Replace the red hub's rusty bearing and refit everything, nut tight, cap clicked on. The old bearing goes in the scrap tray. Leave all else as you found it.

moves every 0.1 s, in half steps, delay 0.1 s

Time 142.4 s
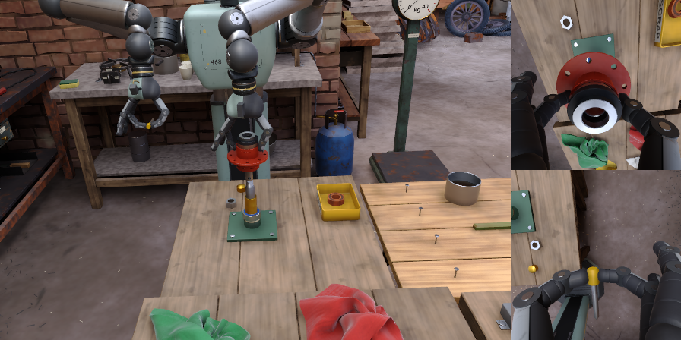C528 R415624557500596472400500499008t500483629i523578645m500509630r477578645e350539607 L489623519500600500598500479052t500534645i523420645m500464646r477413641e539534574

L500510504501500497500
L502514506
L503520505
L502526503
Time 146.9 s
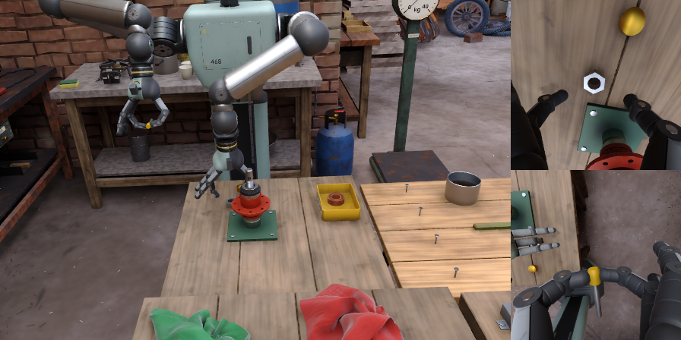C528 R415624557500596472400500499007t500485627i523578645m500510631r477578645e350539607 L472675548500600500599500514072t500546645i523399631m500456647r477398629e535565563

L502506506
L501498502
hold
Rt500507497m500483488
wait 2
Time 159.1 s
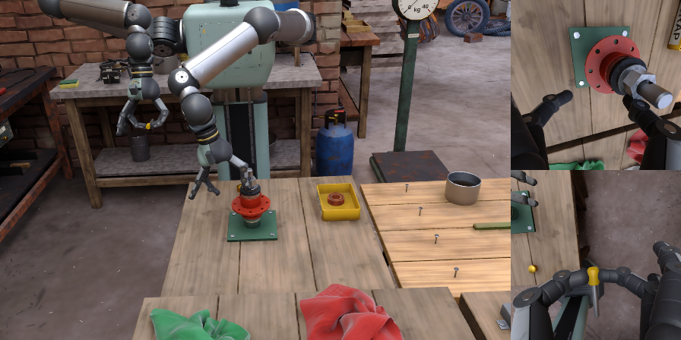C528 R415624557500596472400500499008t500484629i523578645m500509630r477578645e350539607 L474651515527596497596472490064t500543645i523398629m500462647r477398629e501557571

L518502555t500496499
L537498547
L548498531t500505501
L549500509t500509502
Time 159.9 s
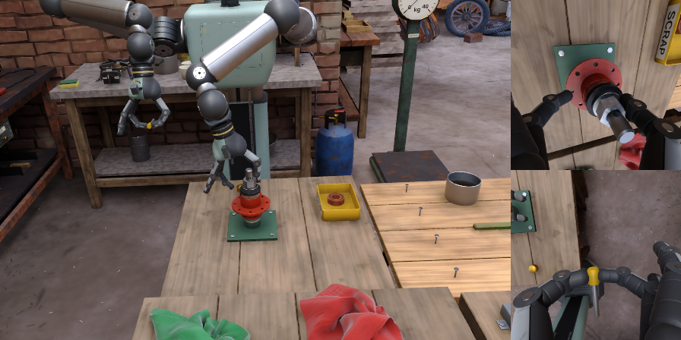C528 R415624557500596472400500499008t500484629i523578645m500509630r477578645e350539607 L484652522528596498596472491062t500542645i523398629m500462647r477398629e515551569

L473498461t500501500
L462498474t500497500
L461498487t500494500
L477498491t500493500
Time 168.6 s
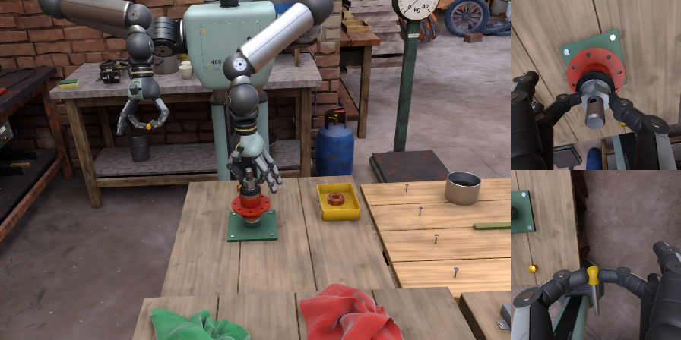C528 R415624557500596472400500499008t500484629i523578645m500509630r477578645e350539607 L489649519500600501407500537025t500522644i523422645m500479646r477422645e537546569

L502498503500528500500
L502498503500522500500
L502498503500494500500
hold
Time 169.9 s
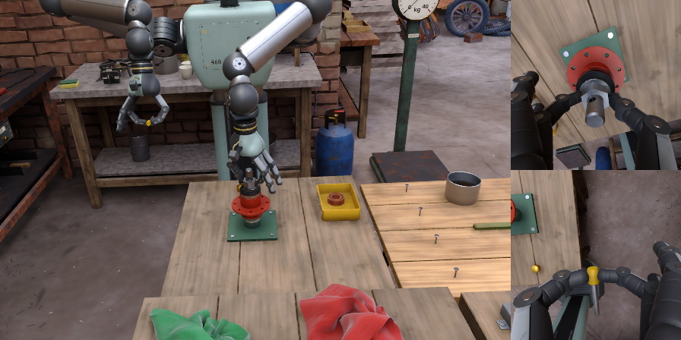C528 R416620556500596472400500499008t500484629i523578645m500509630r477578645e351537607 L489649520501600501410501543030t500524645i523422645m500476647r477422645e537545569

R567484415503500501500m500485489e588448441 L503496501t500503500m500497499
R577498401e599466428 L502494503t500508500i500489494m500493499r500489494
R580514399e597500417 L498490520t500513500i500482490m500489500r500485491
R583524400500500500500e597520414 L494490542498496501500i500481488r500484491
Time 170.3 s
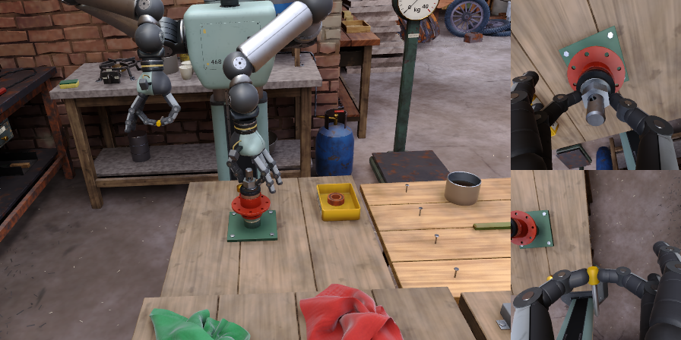C528 R429616538500597474400500500008t500484629i523578645m500509630r477578645e368528595 L489648520501600501410501543036t500527644i523421645m500474646r477421645e537545569

R582532402e600528419 L489502569498478501500t500507500i500487491r500485490
R585536403500500500500e607530427 L486516590500456500500t500502500i500492493m500498500r500489492
R584540409e611538436 L486530597500436500500i500492493r500493494
R585546410500500500500e615546443 L486536597500420500500
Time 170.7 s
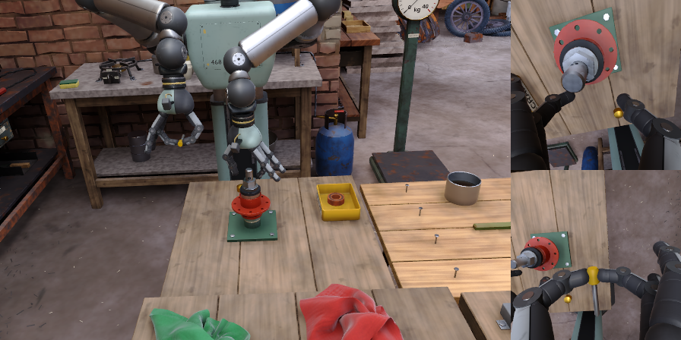C528 R447622516499597475400499500008t500484629i523578645m500509630r477578645e390532578 L486649533501600500404501528054t500537644i523404635m500465647r477402633e543544570

R586550412 L485540592498412501500i500495495
R589552417500498500500 L485542588498410501500i500496496r500497498
R590558429 L487548587501412502500i500496496
R589558439500500500500 L485552588501416502500i500498498r500498498e491552487
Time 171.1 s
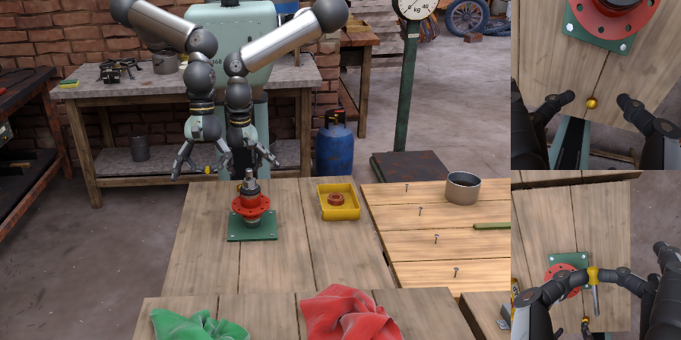C528 R466633497499597477400499499008t500484629i523578645m500509630r477578645e417543568 L483658552500600499406500466054t500537644i523401632m500465647r477399631e547552567

R583554463 L485558581500430500500
R569546494 L489556564500450500500
R549536528 L492548543500472500500
R532524553499500498500 L494538525i500498498
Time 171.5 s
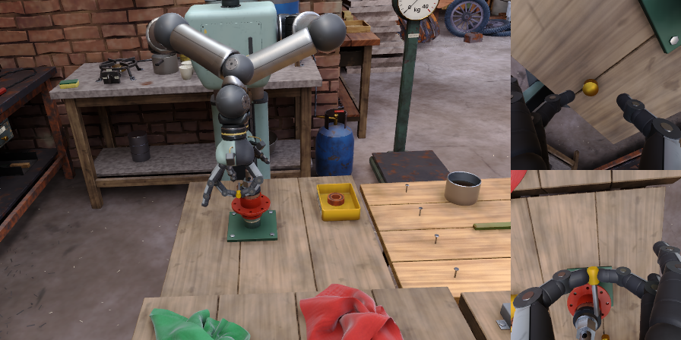C528 R484645489499597478400499499007t500484629i523578645m500509630r477578645e442559567 L480671568500600499435499424054t500537644i523402633m500465647r477397629e544563564

R515512557 L496520512
R504504547 L498506504
R499500529
R500498512
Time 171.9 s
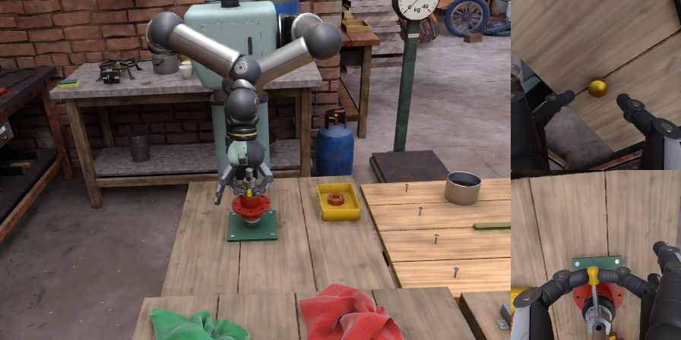C528 R488649499500597477400500499007t500484629i523578645m500509630r477578645e437556566 L480676571500600499438499422054t500536644i523404635m500465647r477397629e543568564

hold
hold
Li500496497
hold
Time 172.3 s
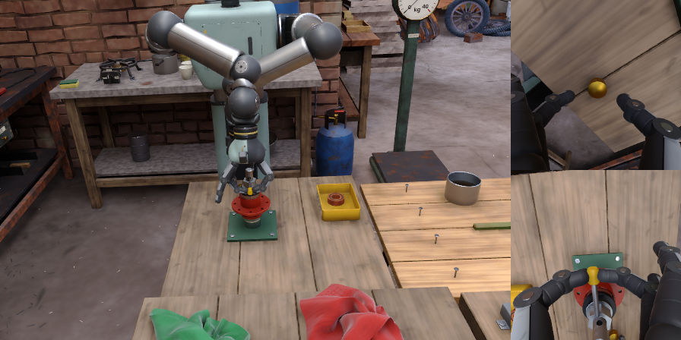C528 R489649500500597477400500499007t500484629i523578645m500509630r477578645e436556566 L480676571500600499438499422054t500536644i523404635m500465647r477397629e543568564

R495498503
R495500503 L497500502i500496496
Li500496496
hold
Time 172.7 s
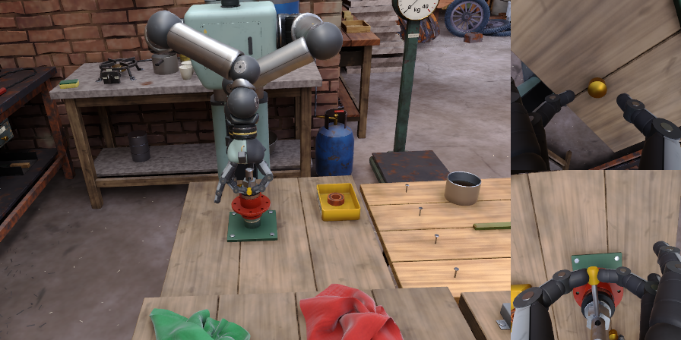C528 R488649500500597477400500499007t500484629i523578645m500509630r477578645e436556566 L480676571500600499438499422054t500536644i523401632m500465647r477397629e543568563

Rt500509494m500485490
hold
R499498506 L499504503t500497501m500503500
R498498511503500501500 L497514502t500496501m500505500
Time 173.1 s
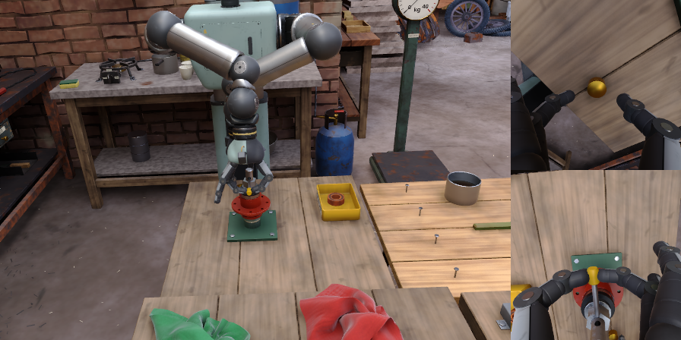C528 R488649500500597477400500499007t500484629i523578645m500509630r477578645e436556566 L480676571500600499438499422054t500536644i523401633m500465647r477397629e542568563

R497496514504500500500 L494522502t500496500
R500496514 L496528500t500495500m500505500
R500498514 L497526502t500495500m500505500
R500500512 L498520501t500495500m500505500
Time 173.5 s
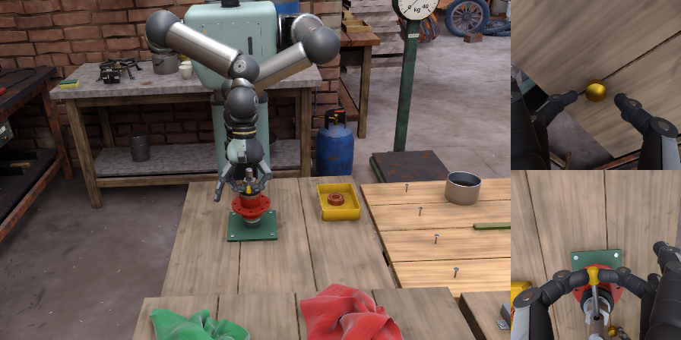C528 R488649502500598479400500499007t500484629i523578645m500509630r477578645e435555566 L479681571500600499438499422046t500533645i523401633m500470647r477397629e541571563

R498498508 L499512503t500495500m500505500
R499498506 Lt500495500m500505500
Lt500495500m500505500
Lt500495500m500505500
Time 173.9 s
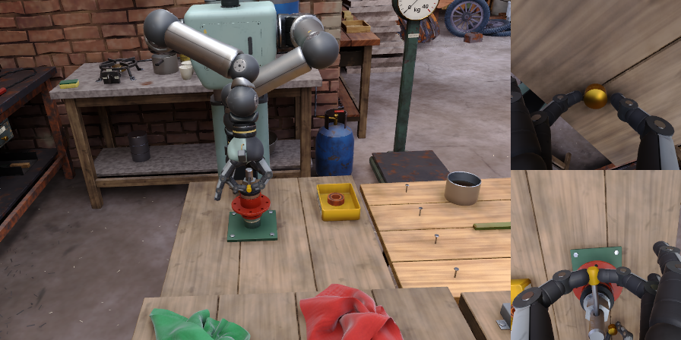C528 R488649504500598479400500499007t500484629i523578645m500509630r477578645e434555566 L479684571500600499438499422035t500527645i523401633m500475647r477397629e540574563

Lt500495500m500505500
R498498508 Lt500495500m500505500
R500498522 Lt500496499i500497497m500507498r500501501
R500498533 Lt500490496i500499499m500517493r500506505
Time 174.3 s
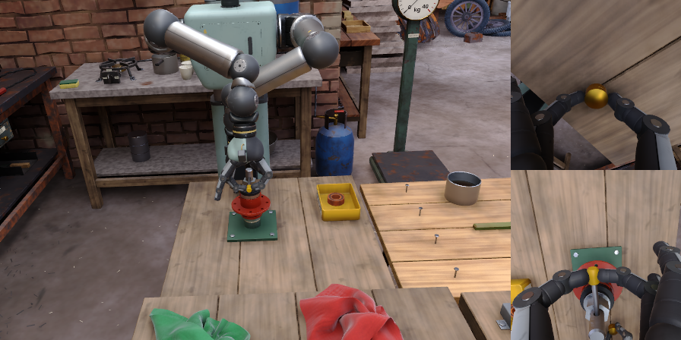C528 R488649504500598479400500499007t500484629i523578645m500509630r477578645e434555566 L479684571500600499438499422027t500523645i523401633m500479647r477397629e540574563

R500498540 Lt500484494i500503502m500526489
R499498539 Lt500484494i500505504m500525489r500506505
R496498535 Lt500483494i500505504m500525489r500506505
R499498529 Li500503502r500506505
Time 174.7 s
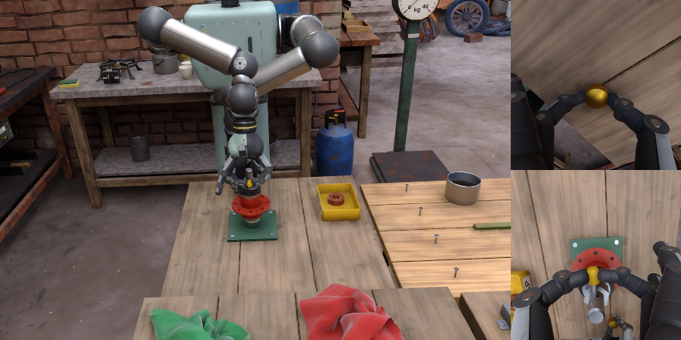C528 R488649511500598479400500499007t500484629i523578645m500509630r477578645e430553566 L479684571500600499438499422024t500522645i523406637m500481646r477402633e540574563

R499498517 Li500502502r500507505
R500498507 Li500502501r500507505
hold
Lr500504503
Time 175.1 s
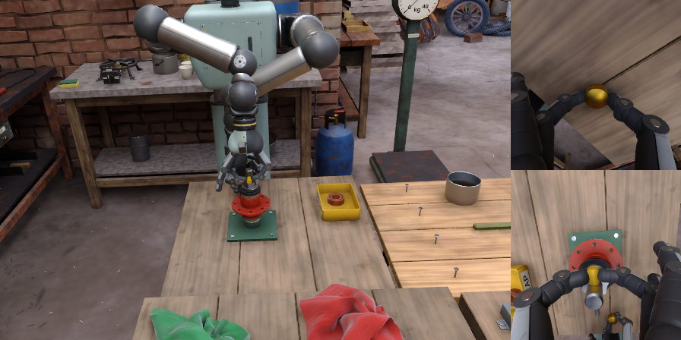C528 R488649515500598479400500499007t500484629i523578645m500509630r477578645e428552566 L479684571500600499438499422024t500522645i523410639m500481646r477410639e540574563

Rt500505497m500491494
Rt500501499m500498499 Li500497498r500500499
R499496503t500499500m500501500
hold
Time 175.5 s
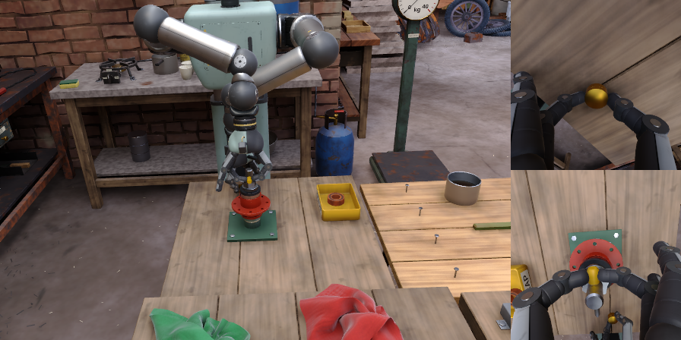C528 R488649515500598479400500499008t500483629i523578645m500509630r477578645e428552566 L479684571500600499438499422024t500522645i523415643m500481646r477413641e540574563

Rt500499500
Rt500499500m500500499
Rt500496499m500504499
R499494503t500491501i500511494m500511500r500511494
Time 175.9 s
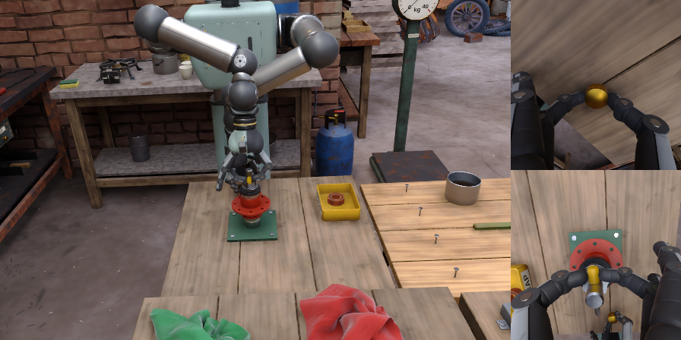C528 R488649515500598479400500499011t500482629i523578645m500511630r477578645e428552566 L479684571500600499438499422024t500522645i523415642m500481646r477416643e540574563

R499486503t500489500i500514492m500514500r500514492
R498470504t500490501i500514492m500512500r500514492
R488456508t500495500i500512492m500507500r500512492
R471452518t500499500i500510493r500510493
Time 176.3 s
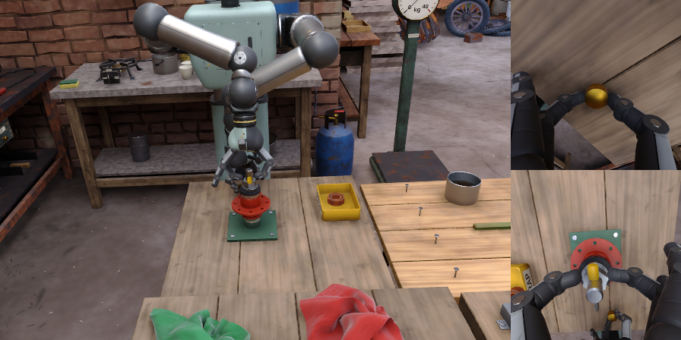C528 R488646515500598479400500499032t500473629i523589639m500523630r477589639e428550566 L479684571500600499438499422024t500522645i523415642m500481646r477417643e540574563

R449454532t500501500i500508494r500508494
R425458546i500506496r500506496
R410462555497500499500i500505496r500505496
R400468559
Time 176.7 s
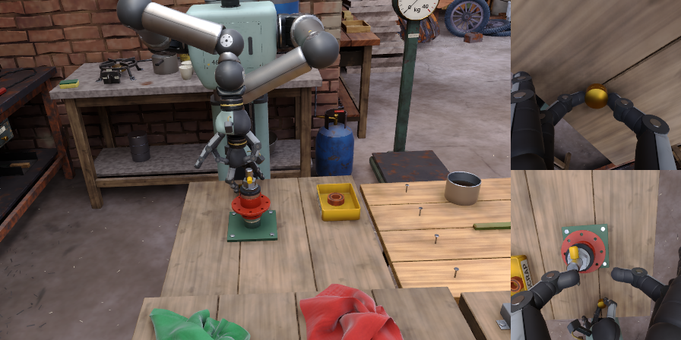C528 R478636521500598479400500499036t500472629i523600631m500525630r477600631e415542569 L479684571500600499438499422024t500522645i523414642m500481646r477417643e540574563

R395472562497502499500 L500492500
R394474565i500502498r500502498 L503476493
R393478566497500502500 L504456481
R394480565497500502500e400476563 L508438464
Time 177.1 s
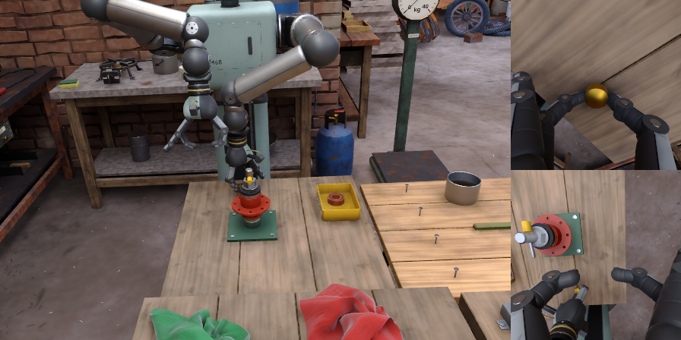C528 R455630534501597476400500500036t500472629i523600631m500526630r477600631e389537576 L479682570500600499438499422024t500522645i523414642m500481646r477417643e541572563

R394482565498500501500e401478572 L512422448
R398484563497500499500e401498575 L513410435
R403488560 L515404424
R415488552 L517400418
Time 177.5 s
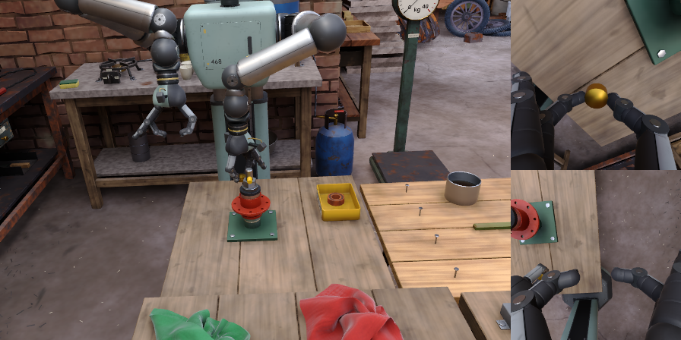C528 R432626547501596473400500499036t500472629i523601631m500526630r477601631e366534592 L481666560500600499438499422024t500522645i523414642m500481646r477417643e546561565

R431490541 L517400415e505440518
R451494531499500503500 L518404413e495442518
R469496522 L521408413e481436522
R488496510 L520420416e470442519
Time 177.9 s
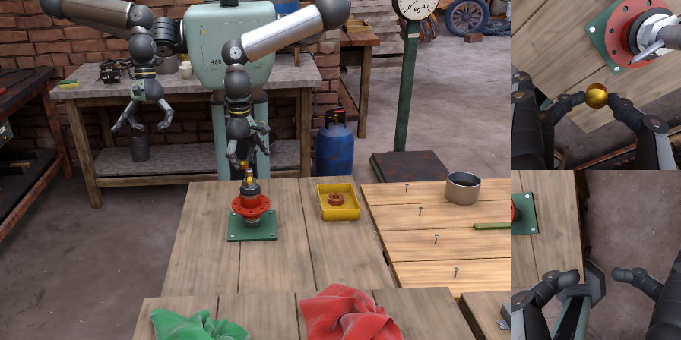C528 R416624556501596472400500499036t500472629i523601631m500526630r477601631e351539605 L484645541500600499438499422024t500522645i523414642m500481646r477417643e549548569

L518434420
L515458431
L512486448
L508512469
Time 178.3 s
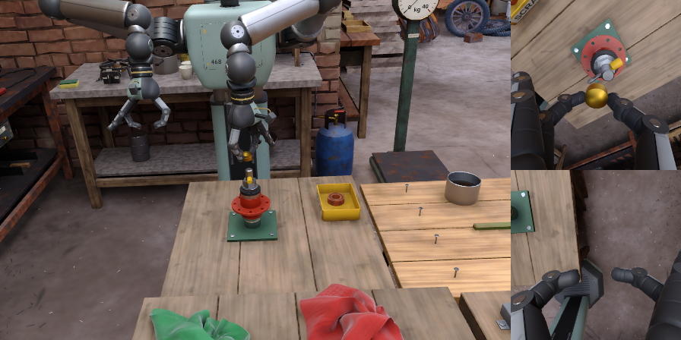C528 R414624557500596472400500499036t500472629i523601631m500526630r477601631e350540607 L487631524499600500438499422024t500522645i523414642m500481646r477417643e543539572

L504524488
L503516498
hold
hold
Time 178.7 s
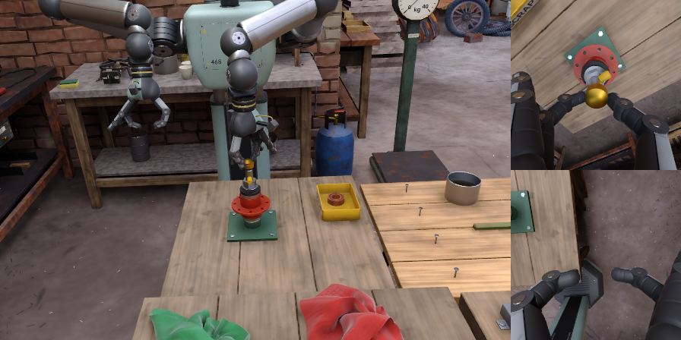C528 R414624557500596472400500499036t500472629i523601631m500526630r477601631e350540607 L488634519500600500437499422024t500522645i523414642m500481646r477417643e541542570

hold
hold
hold
R506498501 L504498502
L506498501
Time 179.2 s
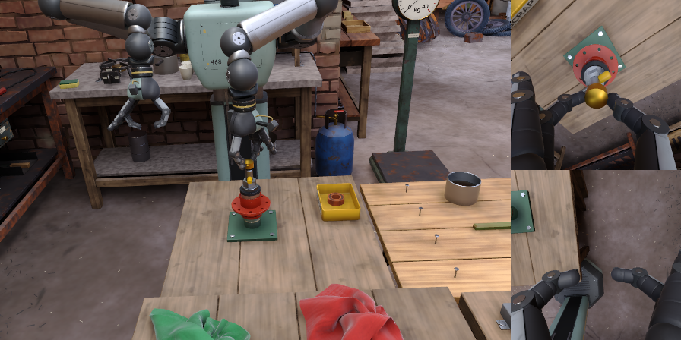C528 R414624557500596472400500499036t500472629i523601631m500526630r477601631e350540607 L488634519500600499438499422024t500522645i523414642m500481646r477417643e541542570

hold
L504498502
hold
hold
L502504503499500498500
